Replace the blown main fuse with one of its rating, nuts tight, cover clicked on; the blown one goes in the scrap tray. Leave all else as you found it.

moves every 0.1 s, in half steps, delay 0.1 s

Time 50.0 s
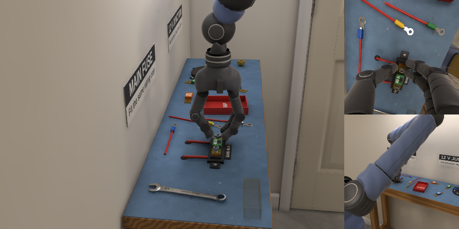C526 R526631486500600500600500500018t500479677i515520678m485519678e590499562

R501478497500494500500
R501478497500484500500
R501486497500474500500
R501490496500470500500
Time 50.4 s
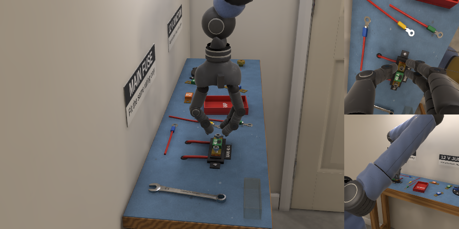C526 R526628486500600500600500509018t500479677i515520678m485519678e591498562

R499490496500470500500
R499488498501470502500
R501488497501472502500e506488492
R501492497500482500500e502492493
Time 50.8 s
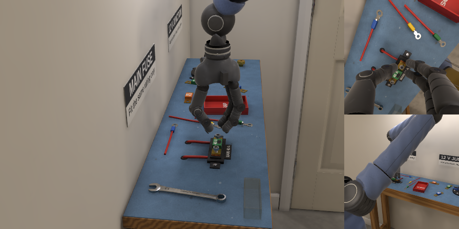C526 R525626485500600500595501531018t500479677i515520678m485519678e592495561

R501496497
hold
hold
Rt500496501i500503501m500504501
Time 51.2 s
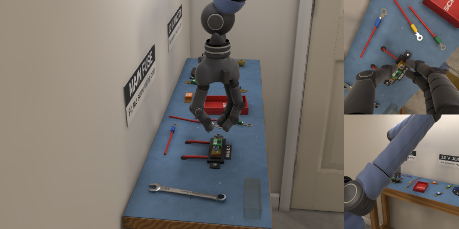C526 R525626485500600500593500536018t500479677i515520678m485519678e593494560

Rt500479505i500520505m500521505
Rt500459506i500540505m500545505
Rt500443500i500558500m500554500
Rt500451495i500547496m500549495
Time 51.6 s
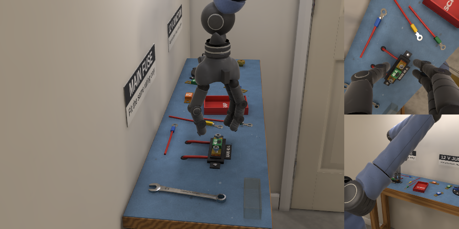C526 R525626485500600500593500536078t500449683i515548684m485551685e593494560

Ri500532494m500530494
Rt500486496i500515496m500515496
Rt500495498
hold
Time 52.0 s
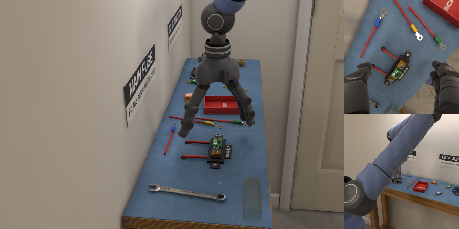C526 R525626485500600500593500536152t500409677i515589678m485590679e593494560

Rt500500498i500497500m500498500
Rt500512504i500481506m500481506
Rt500532510i500475507m500475507
Rt500532509i500475506m500475506
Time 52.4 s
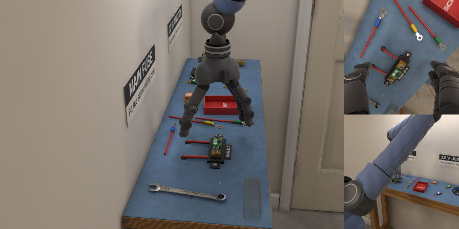C526 R525626485500600500593500536142t500415679i515580682m485580682e593494560

Rt500528505i500475503m500475503
Rt500516502i500475502m500474502
Rt500512500i500475500m500475500
Rt500509499i500481499m500481499
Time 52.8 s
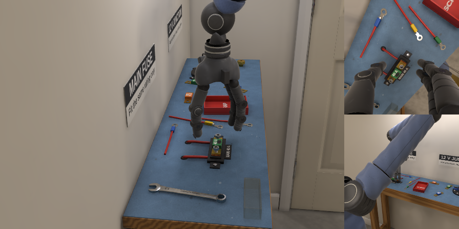C526 R525626485500600500593500536077t500448687i515548686m485548686e593494560

Rt500510498i500487498m500487498
Rt500511497i500491497m500491497
Rt500512496i500493497m500493497
Rt500512496i500494497m500494497
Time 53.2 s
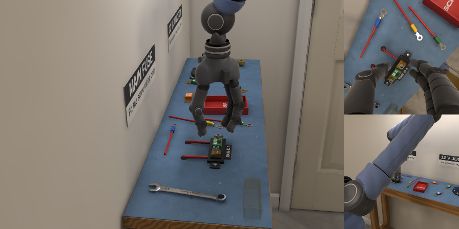C526 R525626485500600500593500536045t500462684i515530684m485530684e593494560

Rt500512494i500494496m500494496
R501498497t500493488i500511483m500511483
R501500497t500492484i500510479m500509479
R501504497t500492482
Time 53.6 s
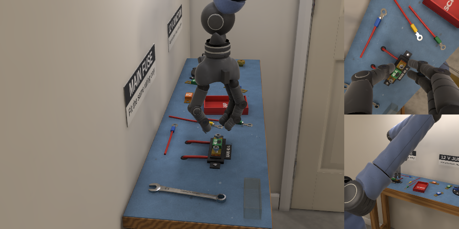C526 R525626485500600500593500536037t500468674i515528672m485528672e593494560

R501508497t500501488i500498493m500498493
R502510499t500503493i500491498m500492498
R502512499t500503498i500489499m500494499
R501514497t500503500i500495500m500494500
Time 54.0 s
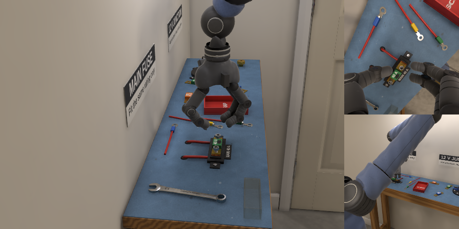C526 R525628486500600500593500536037t500468658i515527660m485527660e592495560

R501516497t500506501i500496500m500495500
R501516497t500506500
R503514497
R504512499t500504500
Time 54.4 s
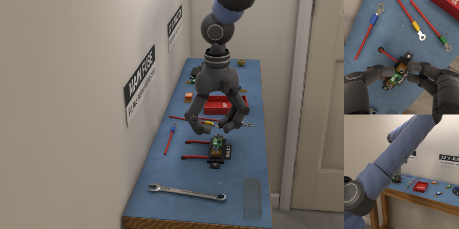C526 R525632485500600500593500536026t500474659i515522660m485522660e590497560

R502510499t500500499i500498499m500498499
R501508497t500503498i500496498m500496498
R501504497t500501500i500499500m500499500
R501502497t500504499i500498499m500498499
